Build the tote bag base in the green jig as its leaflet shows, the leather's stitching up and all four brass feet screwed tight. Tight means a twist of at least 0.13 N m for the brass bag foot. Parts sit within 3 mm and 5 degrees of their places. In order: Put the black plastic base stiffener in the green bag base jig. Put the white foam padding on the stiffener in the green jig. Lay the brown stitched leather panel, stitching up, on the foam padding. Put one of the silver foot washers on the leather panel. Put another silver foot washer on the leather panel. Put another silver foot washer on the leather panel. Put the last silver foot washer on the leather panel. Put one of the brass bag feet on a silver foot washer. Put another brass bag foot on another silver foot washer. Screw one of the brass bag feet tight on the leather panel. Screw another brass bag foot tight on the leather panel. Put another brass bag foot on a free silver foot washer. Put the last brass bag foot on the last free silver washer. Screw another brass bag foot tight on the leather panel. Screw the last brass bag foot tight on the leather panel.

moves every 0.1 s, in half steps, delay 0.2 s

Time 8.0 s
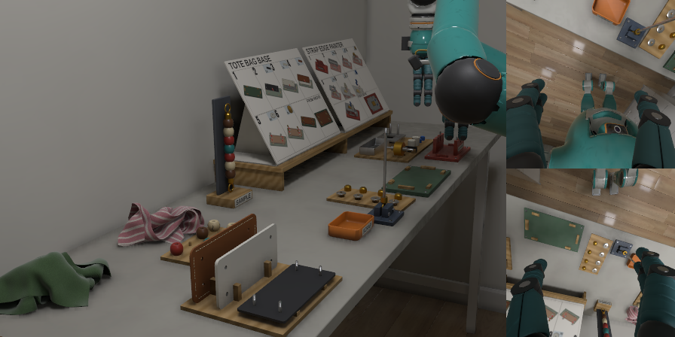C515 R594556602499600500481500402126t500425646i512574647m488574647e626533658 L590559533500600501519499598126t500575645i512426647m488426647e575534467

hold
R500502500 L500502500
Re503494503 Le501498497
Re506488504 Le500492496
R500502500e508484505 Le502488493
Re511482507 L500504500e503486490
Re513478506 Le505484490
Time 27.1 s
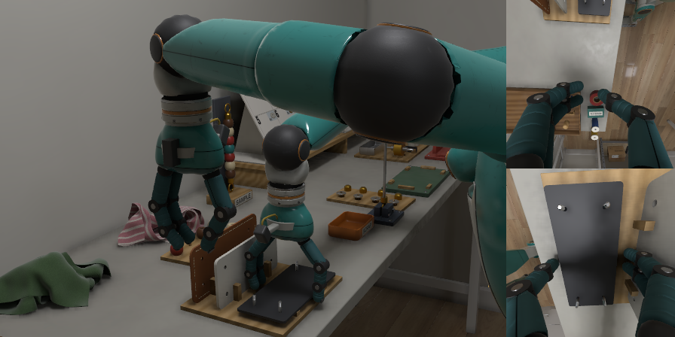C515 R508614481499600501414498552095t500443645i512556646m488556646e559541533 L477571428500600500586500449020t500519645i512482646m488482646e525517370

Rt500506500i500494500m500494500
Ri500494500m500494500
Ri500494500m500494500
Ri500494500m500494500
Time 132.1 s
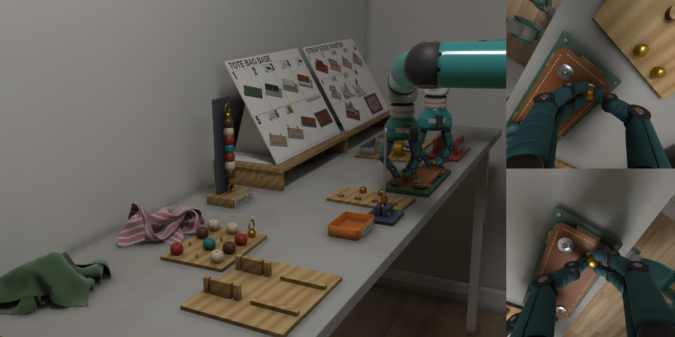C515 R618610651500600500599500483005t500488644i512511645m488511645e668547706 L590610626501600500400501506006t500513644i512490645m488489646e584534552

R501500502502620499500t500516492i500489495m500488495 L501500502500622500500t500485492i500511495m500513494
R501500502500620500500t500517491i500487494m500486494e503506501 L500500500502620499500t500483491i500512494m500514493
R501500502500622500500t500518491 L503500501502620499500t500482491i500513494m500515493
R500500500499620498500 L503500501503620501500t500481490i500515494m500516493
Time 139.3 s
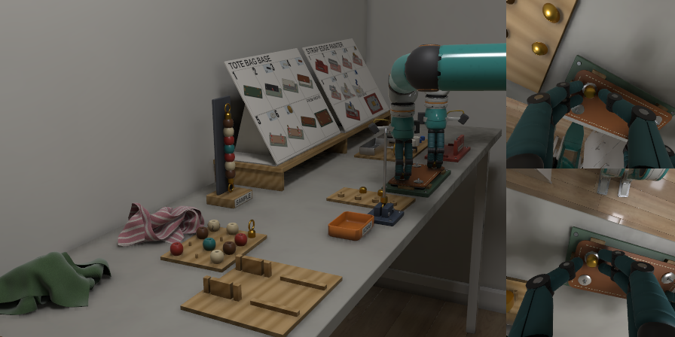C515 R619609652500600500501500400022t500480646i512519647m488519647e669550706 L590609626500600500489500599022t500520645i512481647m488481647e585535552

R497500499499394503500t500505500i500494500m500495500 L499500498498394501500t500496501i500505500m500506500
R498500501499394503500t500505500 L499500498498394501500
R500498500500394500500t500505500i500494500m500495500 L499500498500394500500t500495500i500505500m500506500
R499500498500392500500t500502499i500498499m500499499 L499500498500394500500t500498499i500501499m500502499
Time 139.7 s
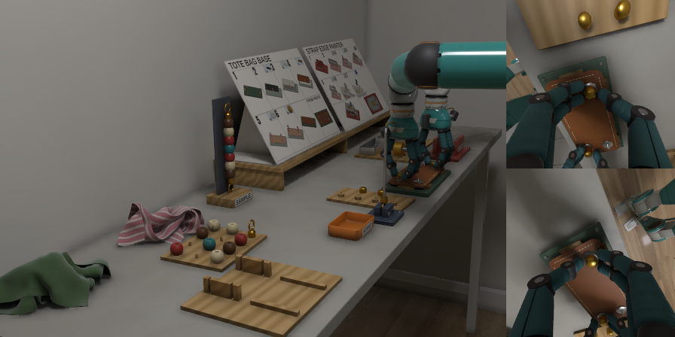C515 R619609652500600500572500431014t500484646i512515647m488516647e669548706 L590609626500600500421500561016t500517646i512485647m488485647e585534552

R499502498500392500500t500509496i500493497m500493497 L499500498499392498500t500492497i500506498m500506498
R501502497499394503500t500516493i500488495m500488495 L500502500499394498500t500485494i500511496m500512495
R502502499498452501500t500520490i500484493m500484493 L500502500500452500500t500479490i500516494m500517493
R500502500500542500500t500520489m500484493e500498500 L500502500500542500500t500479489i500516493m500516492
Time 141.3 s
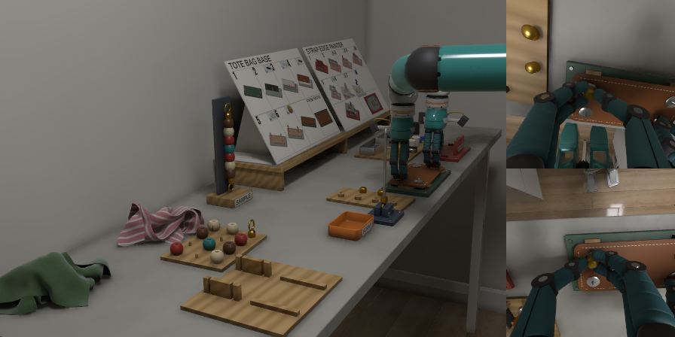C515 R619610652500600500432500427005t500488644i512509645m488512646e670553705 L591610626501600500560500580006t500513645i512490645m488490646e585536552

R498502501502622499500t500515493i500491496m500488495 L499502498500620500500
R498502501502620499500t500514494m500489496 L499502498500620500500t500488494i500509496
R498500501501590497500t500507497i500496498m500495498 L499500498500590500500t500494497i500504498m500504498
R498498501499540498500t500500499i500500501m500500501 L497500499500542500500t500501500i500499500m500499500
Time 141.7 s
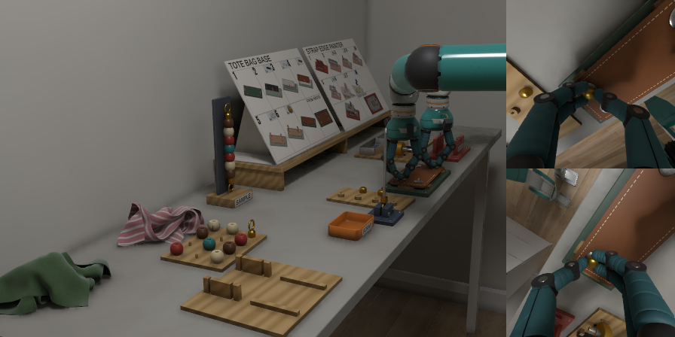C515 R619610651500600500400500508006t500487645i512509645m488511646e670556705 L591610626500600500600500503006t500513645i512490646m488490646e584536552

R499498503500510500500t500499500i500501500m500501500 L498498501t500501500i500498500m500498500
Rt500498500i500503500m500503500 L500498500t500502500i500497500m500497500
Rt500497499i500504499m500504499 Lt500503500i500497500m500496500
Rt500496500i500507500m500505500 Lt500504500i500495500m500494500
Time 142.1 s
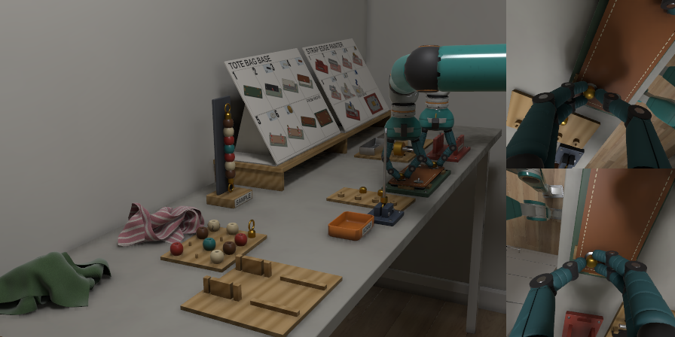C515 R619609651500600500403500526011t500485645i512511646m488514647e670557705 L591609625500600500599500484011t500515645i512487646m488488646e584536552

Rt500496500i500507500 Lt500504500i500495500
Rt500498501i500505501
R500500500500488500500t500499501i500502501 L500500500500490500500i500498501
R500500500500446500500m500501500 L500500500500452500500
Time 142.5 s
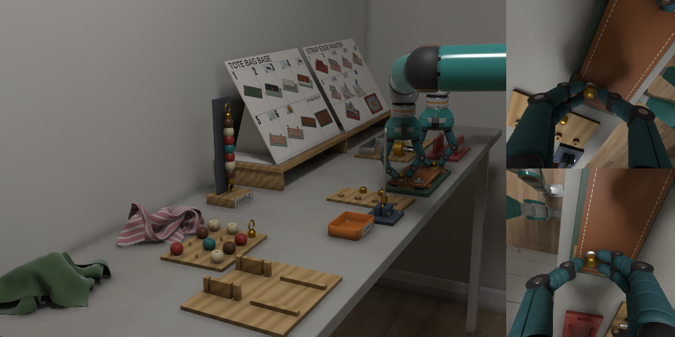C515 R619609651500600500403500526020t500481645i512518646m488518646e670557705 L591609625500600500599500485021t500520645i512482646m488482646e584536552

R500500500500404500500 L501500502500414500500
R500500500500384500500e496478505 L501500502500396500500m500499500
R500500500499380503500 L499500503500392500500
R498500501499380503500 L498500501500392500500
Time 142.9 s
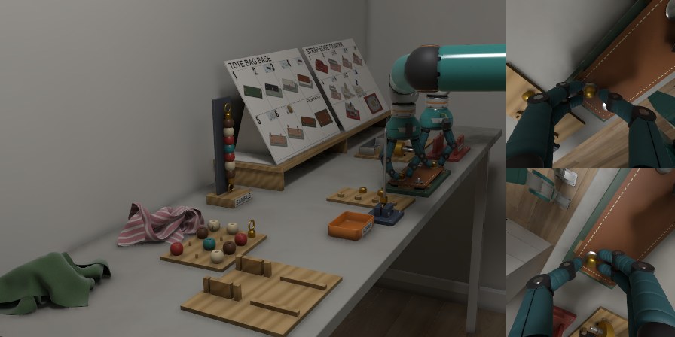C515 R619609651501600500406501466021t500480646i512519647m488519646e670554705 L591609626500600500593500538022t500520645i512481647m488482646e584536552

R499500503500378500500 L498500501500392500500e501492502
R498500501500380500500 L498500501500394500500
R498500501498380501500 L498500501500394500500
R500502500498380501500 L500502500499394498500
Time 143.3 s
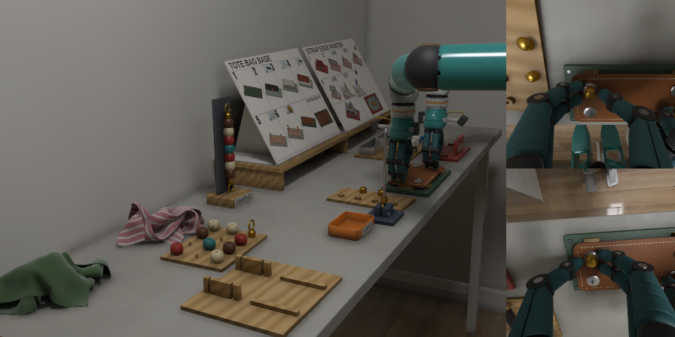C515 R619609652500600500468500405021t500480646i512519647m488519646e670551706 L590609626500600501538500593022t500520645i512481647m488481646e584535552

R499500498499380503500t500505500i500495500m500495500 L500500500499394498500
R499500498501378502500 L499500498499392498500
R497500499501378502500t500505500i500494500m500495500 L499500498498392501500t500496501i500505500m500504501
R497500499500380500500t500504500i500495500m500495500 L499500498498394501500
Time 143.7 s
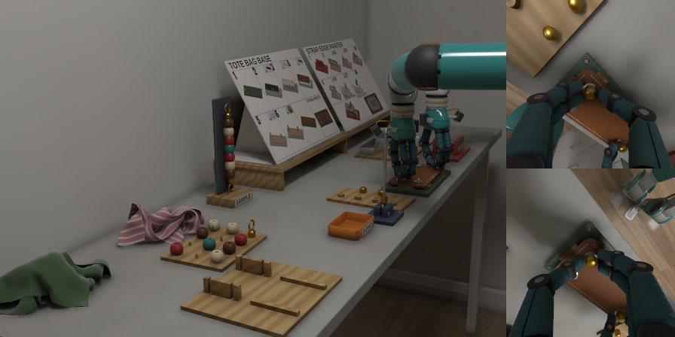C515 R619609652500600500554500416015t500484646i512516647m488516647e669549706 L590609626501600500460500592022t500520645i512481647m488481646e584535552

R500500500500380500500t500507497i500495498m500496498 L500500500500394500500t500495500i500505500m500505500
R501502497498380501500t500514493i500490495m500491496 L499500498499394498500i500502500
R501502497498402501500t500517491i500488494m500489495 L499500498499392498500t500492497i500506498m500507498
R500502500500490500500t500514493i500489495m500490496e498494501 L499502498500394500500t500483493i500513495m500513495
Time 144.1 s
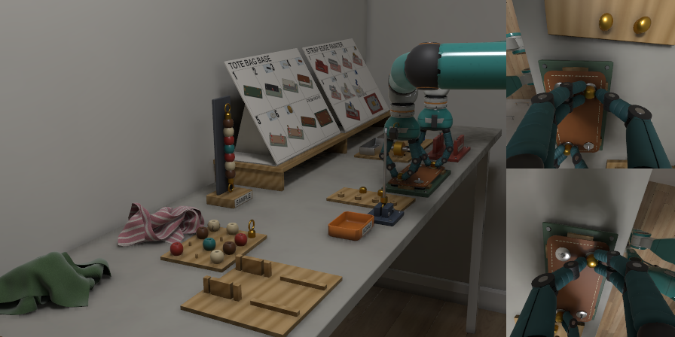C515 R618610651500600500600500491008t500487645i512512646m488512646e668547706 L590609626500600500406500535013t500516646i512486647m488485647e584535552

R500500500500576500500t500513494i500491496m500491496 L499504498498416501500t500478489i500517492m500517492e501492502
R500500500500614500500t500511495i500493497m500492497 L502502499500496500500t500481490i500515493m500515493
R500500500502620499500t500513494i500491496m500491496 L501500502500578500500t500482491i500514494m500514494
R500500500501620497500t500515493i500489496m500489495 L501502502500614500500t500483492i500513495m500513495
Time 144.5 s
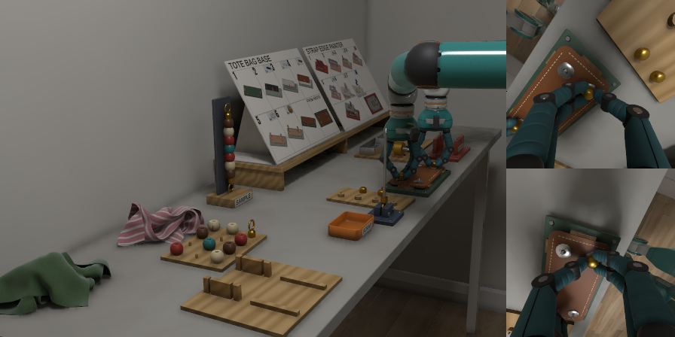C515 R618610651500600500591500460006t500488644i512511645m488512646e669547706 L590610625500600500401500488006t500512644i512489645m488489645e584534552

R500500500500622500500t500517491i500488495m500487494 L503502501500622500500
R500500500500620500500t500518491i500487494m500486494 L503500501502620499500t500484492
R500500500500620500500t500519490i500486494m500486494 L503502501502620499500
R499500498502620499500m500485494 L502502499500620500500
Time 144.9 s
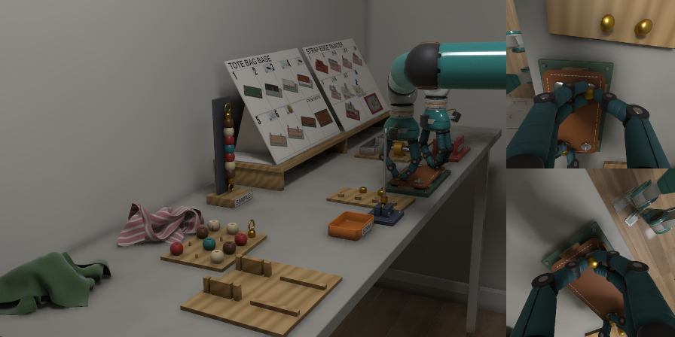C515 R619610652500600500525500403005t500489644i512511645m488511645e669550706 L590610626500600500427500569006t500512644i512489646m488489646e584535552

R499498498502620499500i500486494e499508498 L502502499501620502500t500485493i500511495m500511495
R499498498500620500500 L502502499500620500500m500511496
R499500498500620500500 L502502499500620500500t500486494i500511496
R499500498500620500500 L500502500500620500500m500510496
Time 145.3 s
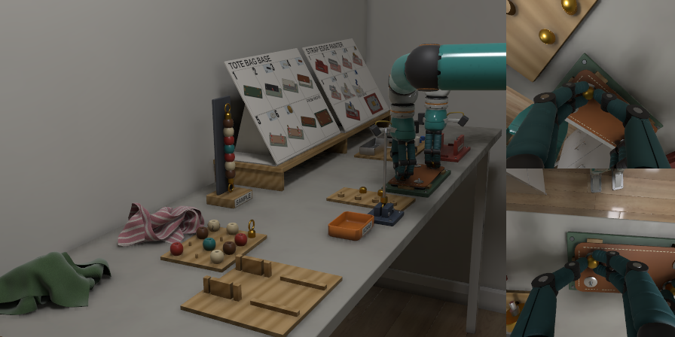C515 R619610652500600500440500420005t500488644i512511645m488511645e670553705 L590610626500600500508500600006t500512644i512489646m488489646e585535552

R499500498500620500500 L499502498502620499500
R497500499501620497500 L499502498502620499500t500486494i500510496
R497500499501610497500t500513494i500491497m500490496 L499502498503620501500t500487494i500509496m500509496
R497498499500566500500t500504498i500497499m500497499 L499502498501620502500
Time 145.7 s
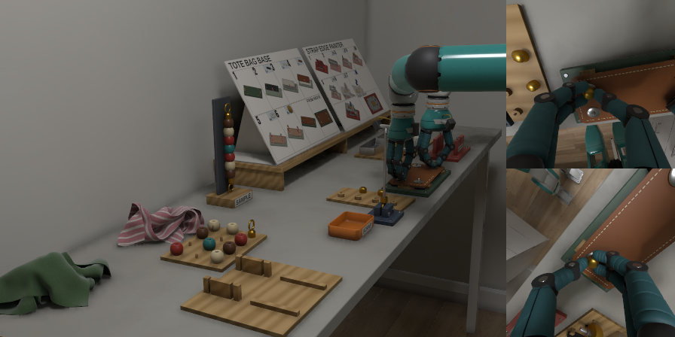C515 R620610651500600500400500497005t500488644i512510645m488511645e670556705 L591610626501600500583499556006t500512645i512489646m488489646e585536552

R498496501500522500500t500499500i500501500m500501500 L499502498501610502500t500491497i500506498m500506498
R498498501500504500500t500498500i500502500m500502500 L499500498500566500500t500497499i500502500m500502500
R498498501t500498500i500503500m500503500 L497498499500522500500t500501500i500499500m500499500
Rt500498500i500503500m500503500 Lt500502500i500498500m500498500
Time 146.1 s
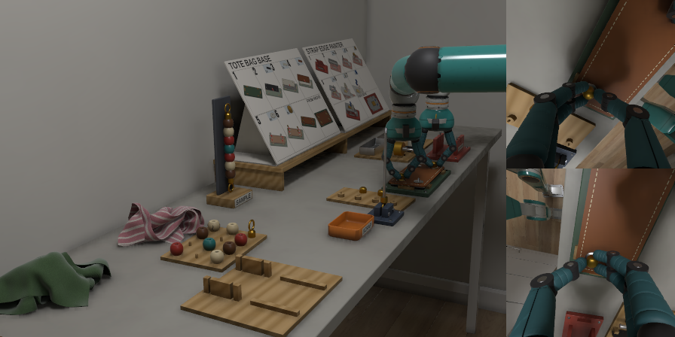C515 R619610651500600500403500526010t500485645i512513646m488512646e670558704 L591610625500600500599500486007t500513645i512489646m488488646e584536552

Rm500503500 Lt500503500i500497500m500497500
Rt500499499 L500500500t500504500i500495500m500495500
Rt500499500i500502500m500502500 Lt500505500i500494500m500495500
R500500500500494500500t500498500i500502500m500502500 L500500500500494500500t500503500
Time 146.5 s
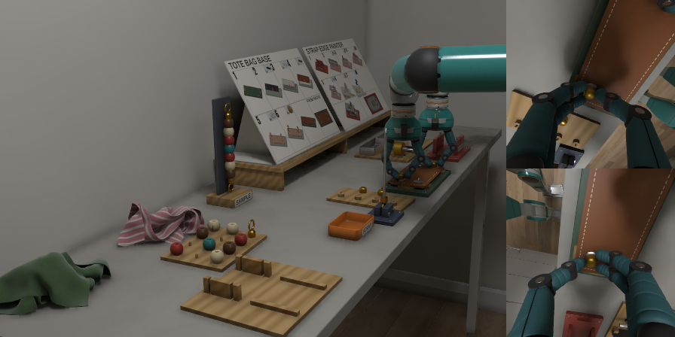C515 R619609651500600500403500526015t500483645i512515646m488516645e670558704 L591610625500600500599500485015t500517645i512485646m488485646e584536552

R500500500500454500500t500498501i500503501m500502501e498486504 L501498502500454500500e501492502
R501500502500410500500t500498501m500502501 L501498502499408498500i500499500
R501500502501386502500 L501498502499386498500
R500500500499380503500t500499500 L501502502500382500500
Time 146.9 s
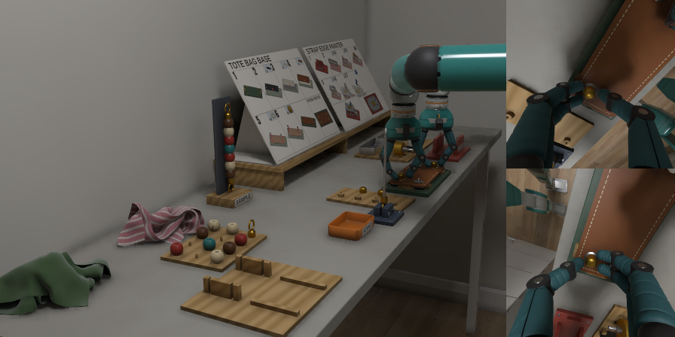C515 R619609651500600500400500492020t500481645i512518646m488518646e670555705 L591609626500600500598500519021t500520645i512481646m488482646e584535552

R500500500498378501500 L498500501500380500500
R499500503500380500500m500501500 L498500501500380500500
R498500501500380500500 L498500501497378499500
R498500501500382500500 L500500500497380499500
